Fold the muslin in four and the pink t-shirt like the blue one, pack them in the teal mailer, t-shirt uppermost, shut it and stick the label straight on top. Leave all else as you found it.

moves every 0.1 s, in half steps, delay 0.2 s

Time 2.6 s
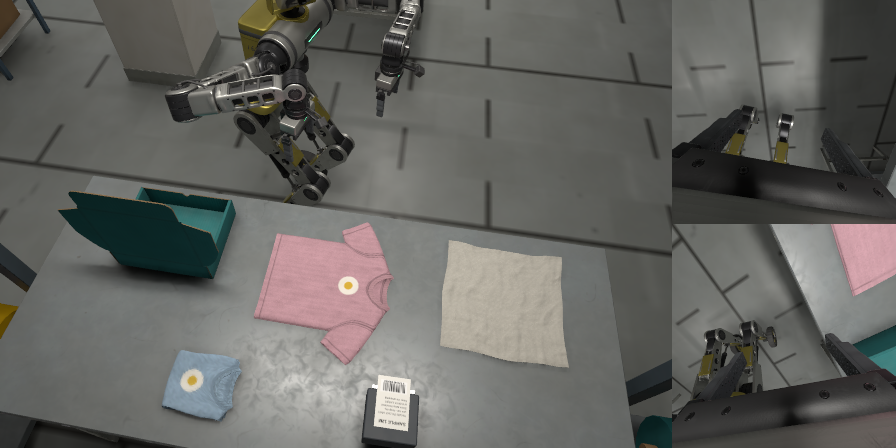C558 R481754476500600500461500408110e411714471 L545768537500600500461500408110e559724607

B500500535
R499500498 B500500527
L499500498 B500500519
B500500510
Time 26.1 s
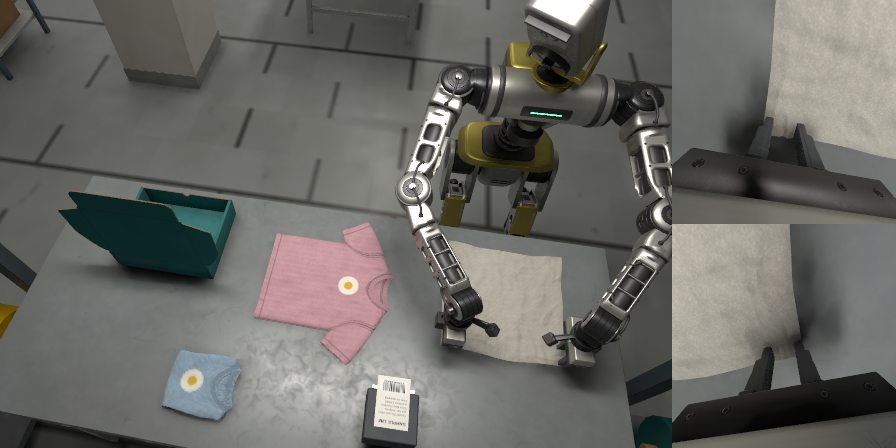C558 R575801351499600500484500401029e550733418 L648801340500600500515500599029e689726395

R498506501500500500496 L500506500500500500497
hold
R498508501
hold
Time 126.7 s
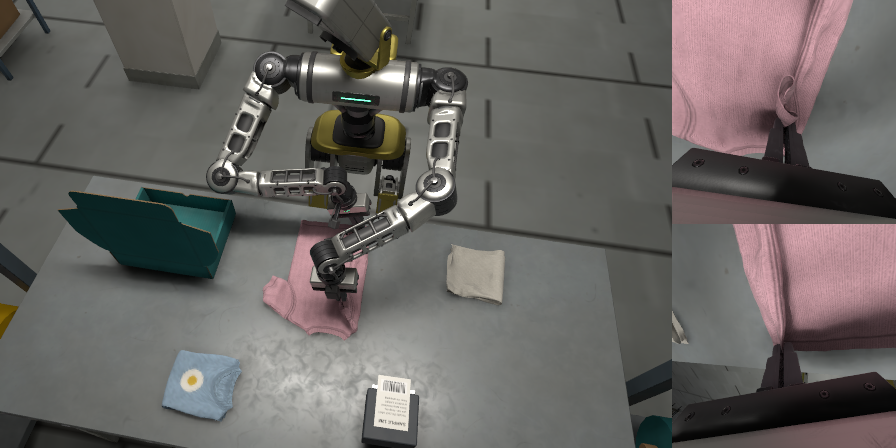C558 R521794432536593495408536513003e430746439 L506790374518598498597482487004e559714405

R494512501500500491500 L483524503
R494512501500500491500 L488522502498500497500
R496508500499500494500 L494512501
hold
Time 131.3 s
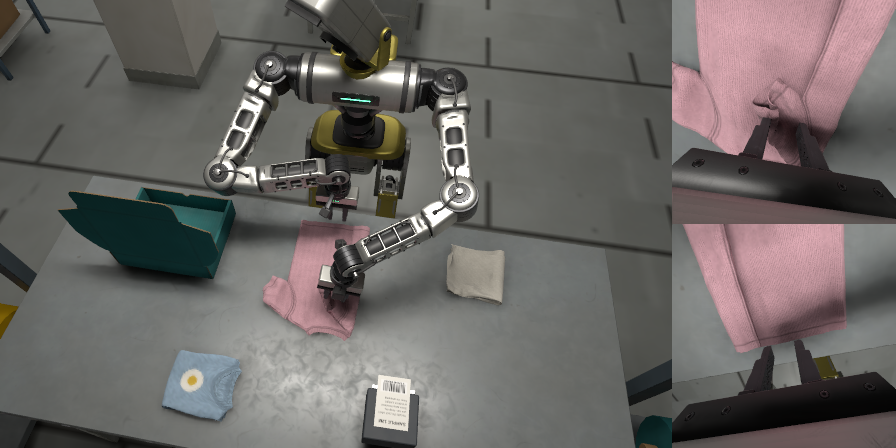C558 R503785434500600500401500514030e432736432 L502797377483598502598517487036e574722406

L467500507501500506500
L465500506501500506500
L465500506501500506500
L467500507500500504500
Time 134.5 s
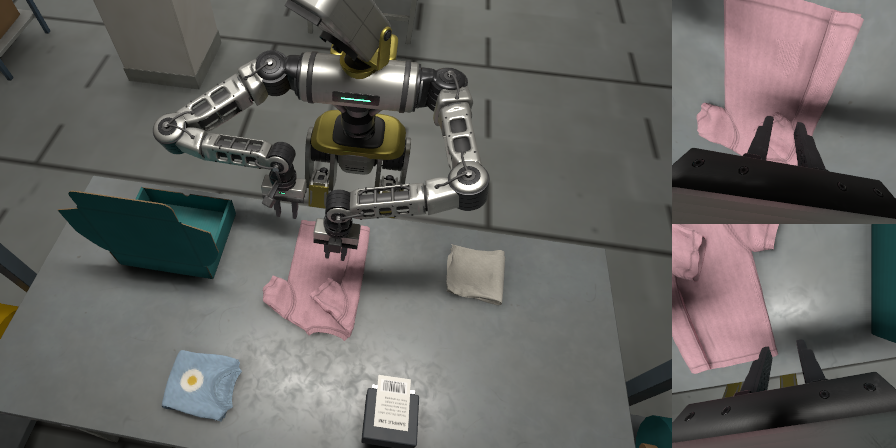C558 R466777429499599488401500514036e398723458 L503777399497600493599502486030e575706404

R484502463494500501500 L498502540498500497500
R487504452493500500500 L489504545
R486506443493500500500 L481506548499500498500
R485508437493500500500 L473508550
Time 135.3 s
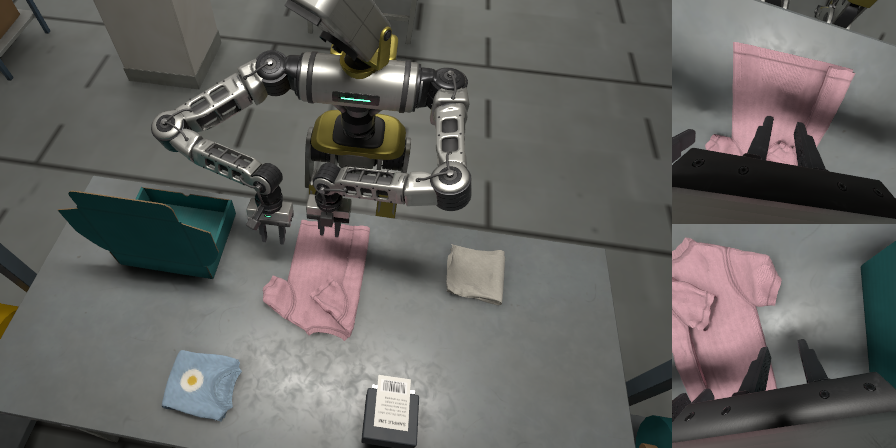C558 R459780407499598478401502514039e399723457 L496780419501600491599498486030e563708404

R490512441493500500500 L472514539499500498500
R491516448496500498500 L472516536499500498500
R492518454498500497500 L472520532
R492520458 L473524529499500498500
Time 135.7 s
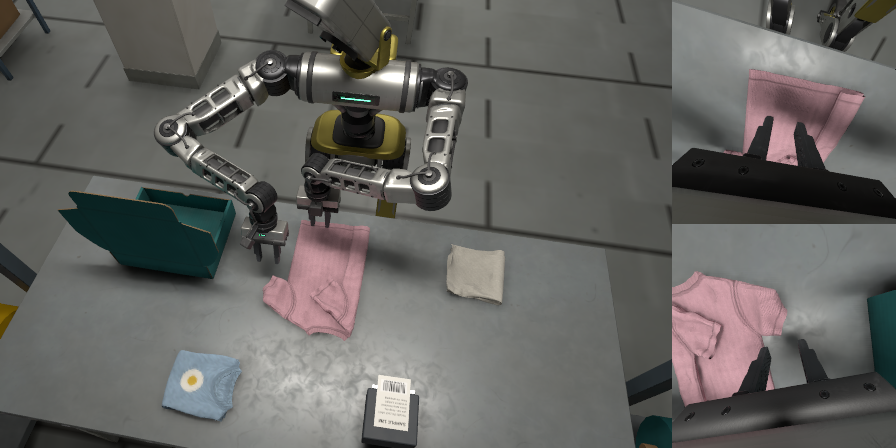C558 R457783394500597474401503514039e401723453 L490783428502599489599496486030e553711406

R495524459499500498500 L473528529
R493528460498500497500 L474532527
R493530463 L473536525
R494530465499500498500 L472536520
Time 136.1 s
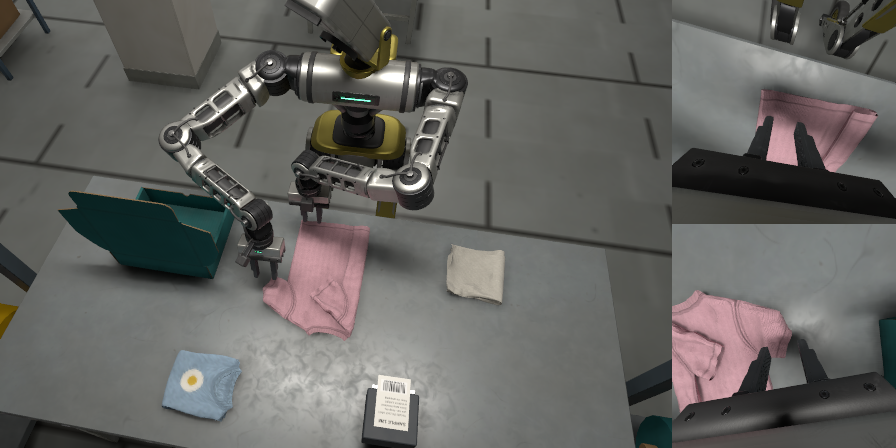C558 R456788385502596474401505514039e404726450 L484789434503599489599495486030e545715409

R496530468499500498500 L473536518
R498520480 L484524512500500500500
hold
hold
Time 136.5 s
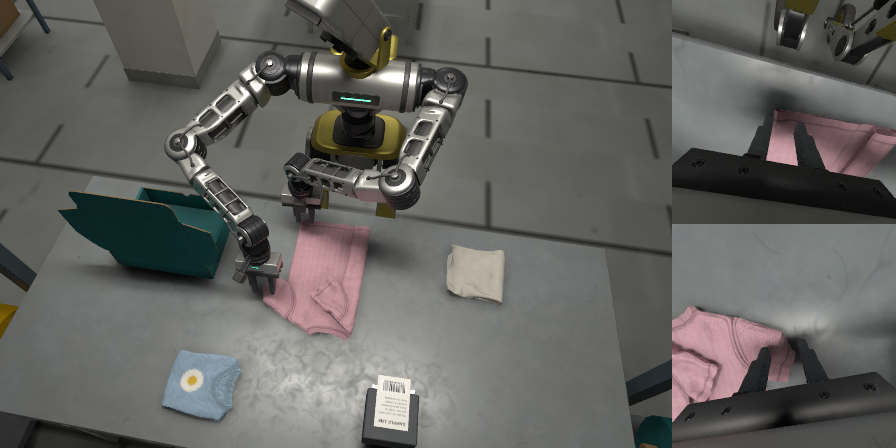C558 R454794379503596473401507514039e407729448 L479796438503599489599495486030e539720413

hold
R502510499 L499506498502500499500
R502520496 L498514497
R504524495 L498518497503500498500
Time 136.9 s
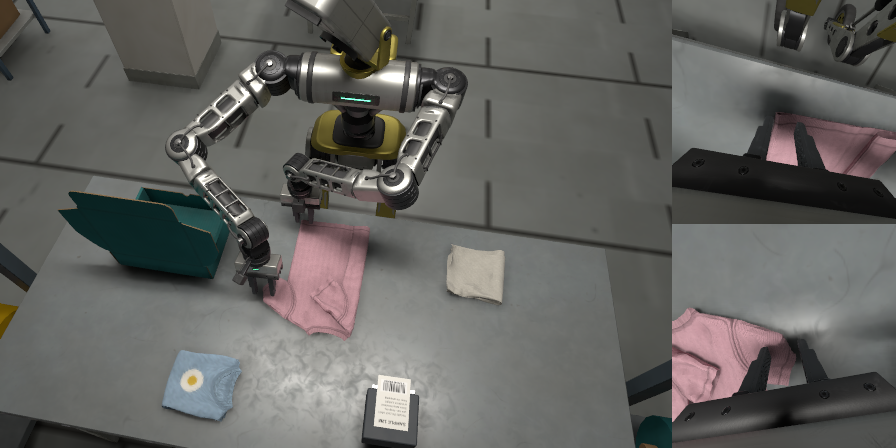C558 R455795379503596473401507514039e407729448 L479796438504599489599495486030e539720413

R502522496 L498518497
R502514499
L500504500
hold
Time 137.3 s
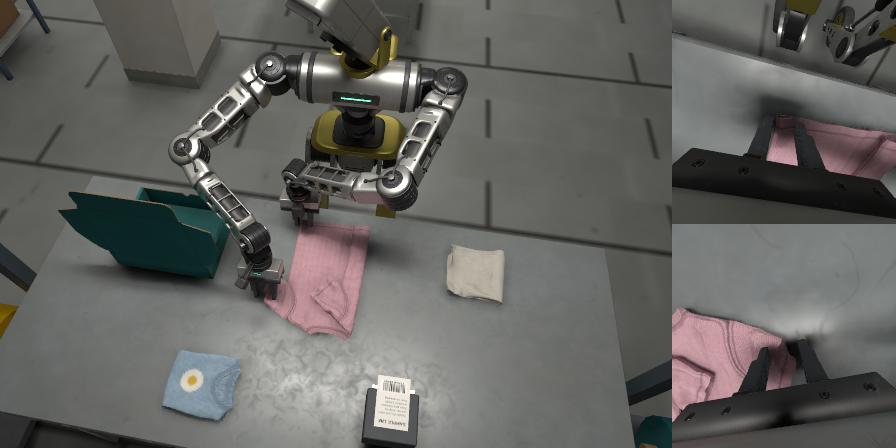C558 R455799378503596473401507514039e409731447 L479800437505599490599494486030e538722414

R500500500
hold
R499504498 L500502500
R499506498
R501508497 L500504500
R501508497
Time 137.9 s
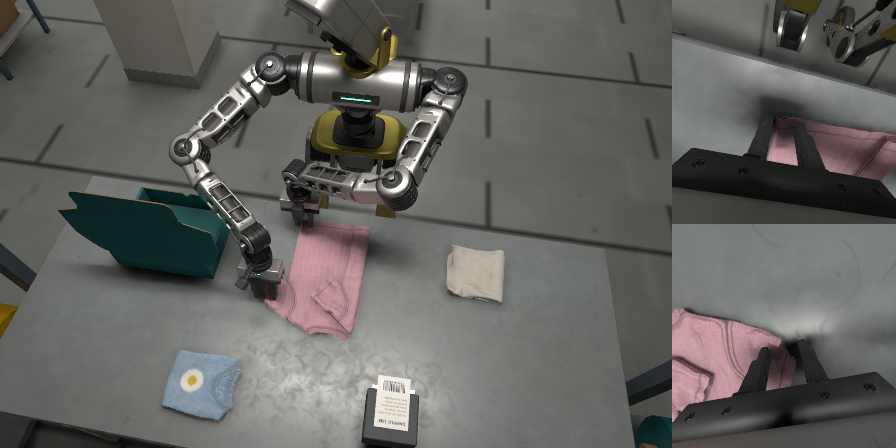C558 R455799378503596473401507514039e409731447 L479800437504599490599494486030e538723414

R501508497502500499500 L500502500
R500508500 L500502500
L501504497
R500510500 L501504497
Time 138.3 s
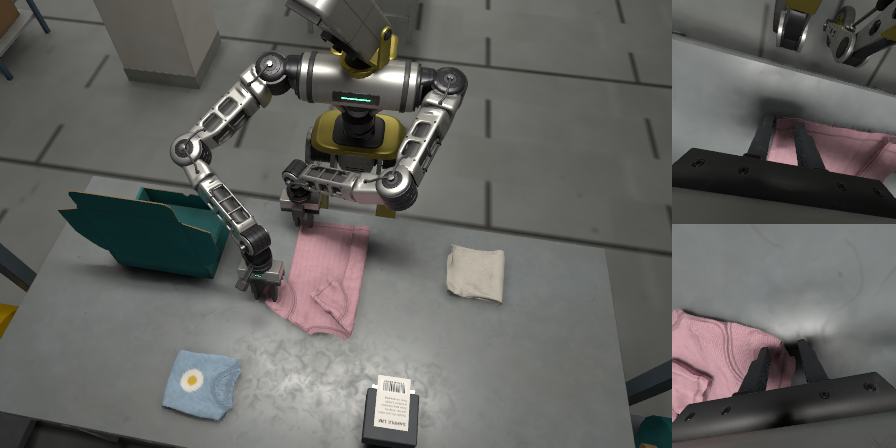C558 R455800377503596474401507514039e409732447 L479800437504599490599494486030e538723414

hold
R500508500500500500500 L501506497
hold
R500510500
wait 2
R502510499500500500495 L502504499502500499496
L503504498
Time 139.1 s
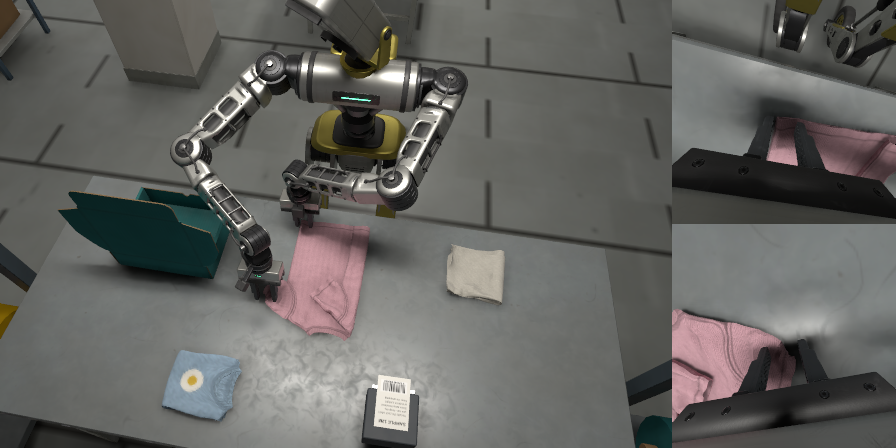C558 R455800377503596473401507514039e409732447 L479801437504599491599494486030e538723414

R504508500500500500490 L503504498500500500497
R504508500502500499500 L505506497
R504508500502500499495 L505506497499500498496
R507508500
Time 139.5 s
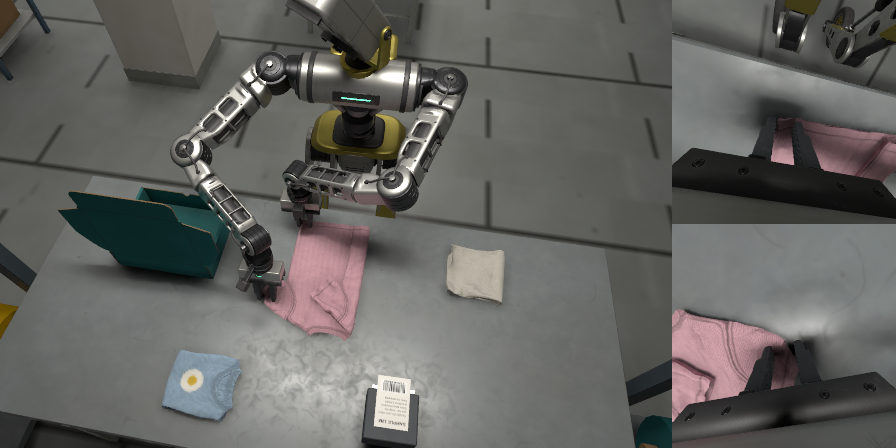C558 R456800377504596473401508514029e410732447 L479801437504600491599494486023e539723413

R505510501500500500495 L505506497499500498497
R507510500
R504510500502500499495 L506506499500500500496
R505510501 L508506498
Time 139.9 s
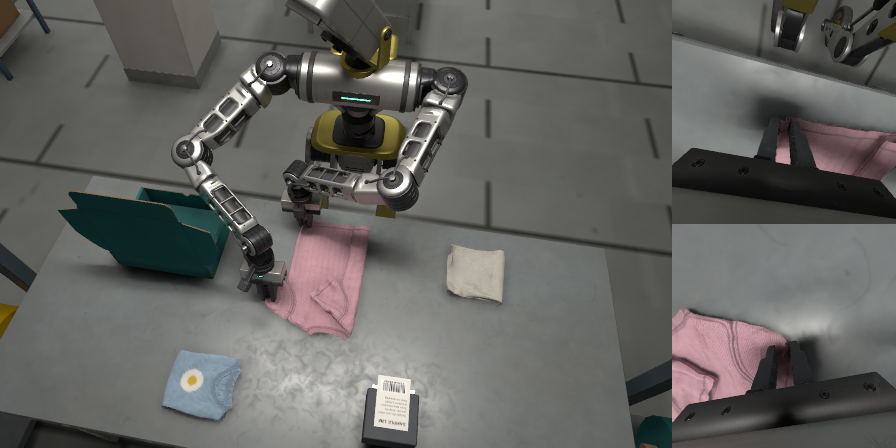C558 R457800377504596473401508514019e410732446 L480801437505599491599493486016e539723413

R504510502502500499496 L506506499501500497497
R505510501 L506506499
R505510501501500497495 L506506499501500497495
R509510500 L510506497500500496500
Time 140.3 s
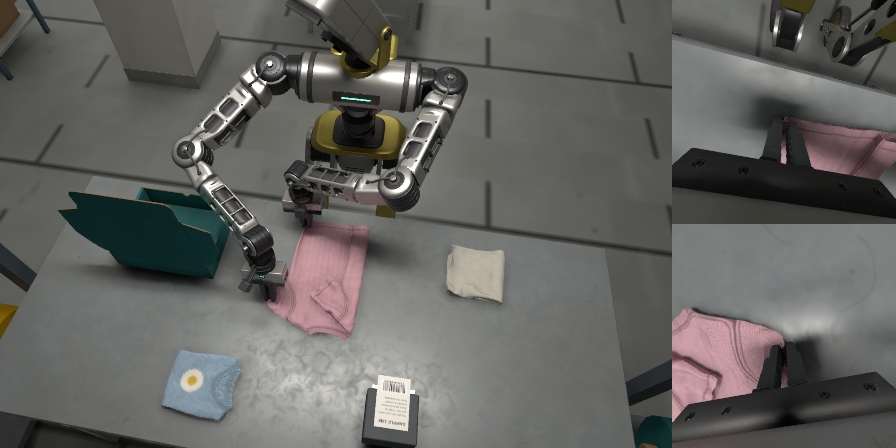C558 R458800377505596473401510514009e410732446 L481800437506599491599492486008e539723413

R505510501501500497500 L508506498
hold
R501510502 L503506498499500498500
hold
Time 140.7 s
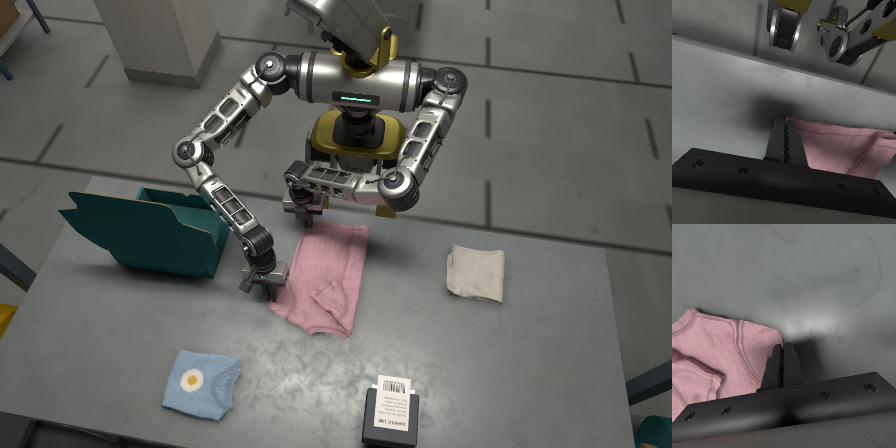C558 R459800377507596472402512514003e410733446 L482800437508599491599491486003e539723413

R503512501
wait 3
R502508503504500502500 L504504500500500500500
R504502502 L506500499499500503500
R505496501505498504500 L506496499
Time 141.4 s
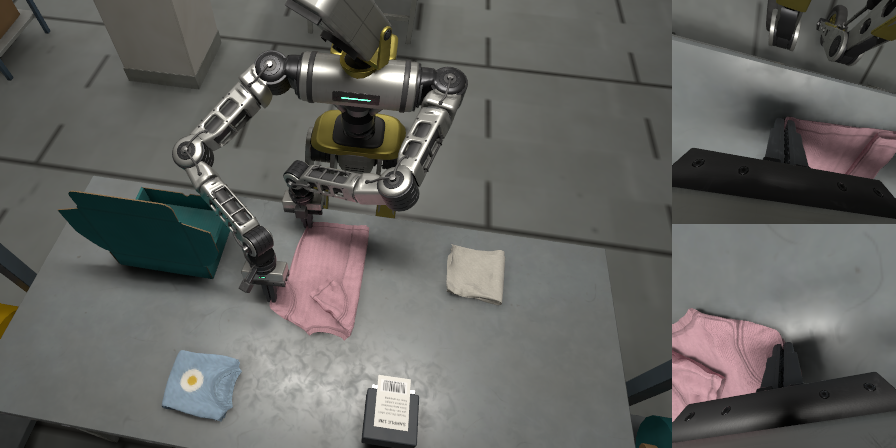C558 R460800376507596473402511514003e411733446 L482800437508599490599491486003e539723413

R508488502505498504500 L506492499500500504500
R511480499505500504500 L506488499501500506500
R514474497503500505500 L508484498502500508500
R519470496504500507500 L508482498502500508500
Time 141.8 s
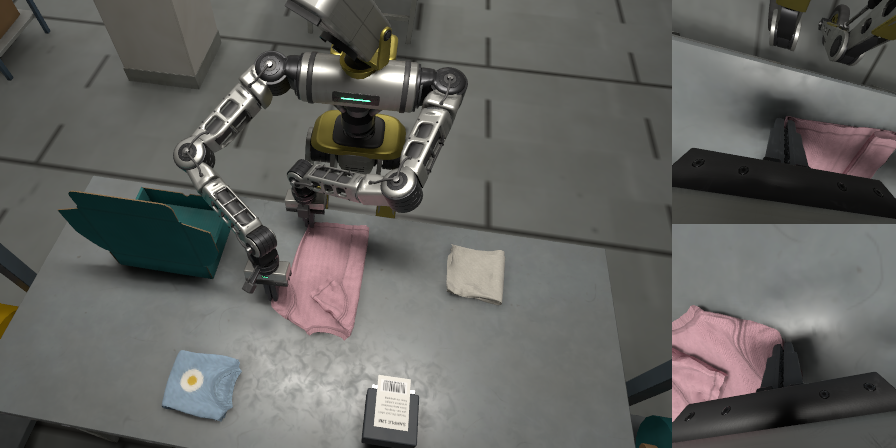C558 R461798377505597476401508514003e412732444 L483799436505599490599493486003e541722412

R521468497504500507500 L508482498500500509500
R526468497503500505500 L509482500500498509500
R529470498503500505500 L511482499500500509500
R528474496504500507500 L512486498501500511500
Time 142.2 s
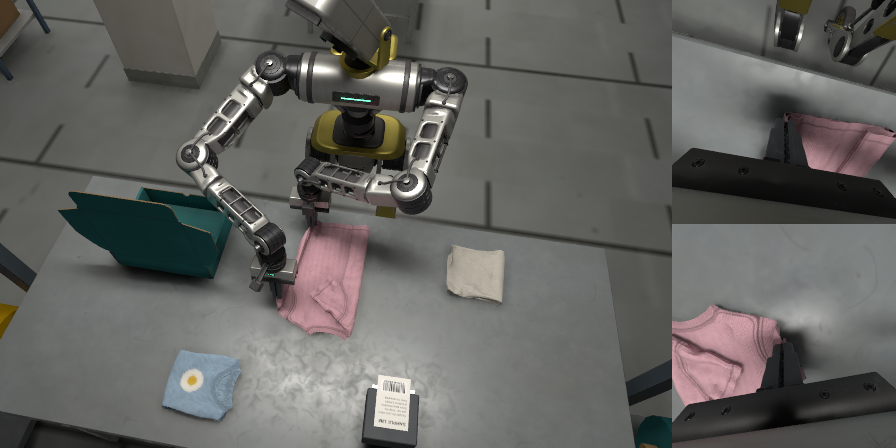C558 R466791376500598478401503514003e416729439 L485795436498600491599501486003e547720409

R528478496504500507500 L512488498503500510500
R530478497504500507500 L513488499503500510500
R530480497504500507500 L512488498501500511500
R530482497504500507500 L512490498501500511500
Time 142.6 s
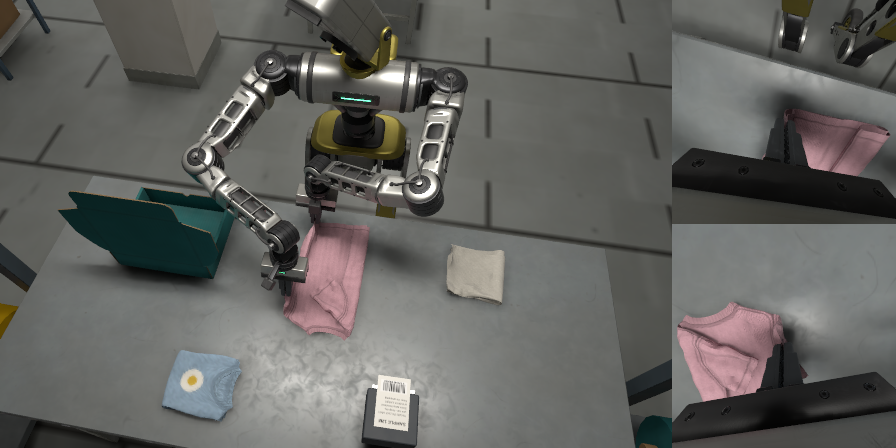C558 R472785375495598481401498514003e422727434 L488792436491599493599508486003e554718407

R532484496503500505500 L515492498501500511500
R532488496503500505500 L515494498501500511500
R532492496504500507500 L515498498501500511500
R532500496504500507500 L515500498501500511500
